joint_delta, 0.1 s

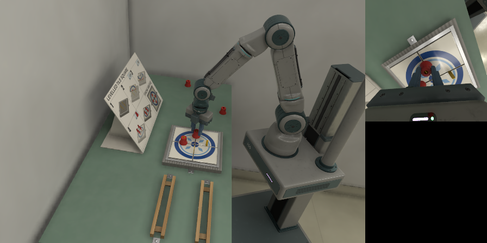R joints 23 17 2 128 -2 35 -61, 415 -138 63, 0 -1 -100, -66 75 0, 25. Torso joints 499. Base. Camera 809 797 915, -26 -74 -62, -96 27 7

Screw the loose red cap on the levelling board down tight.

R447499440502534496748492 B500500500
